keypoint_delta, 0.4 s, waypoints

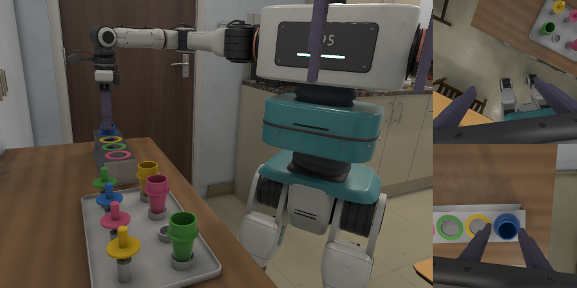R -333 260 948, -1 100 0, -27 0 96, 60. L 211 40 447, 0 100 0, -86 0 52, 128. Base. Camera 367, 2 32 95, 100 -5 0

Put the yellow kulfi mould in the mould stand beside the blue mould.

R543476431500500500500500500 L500500500 B500500500
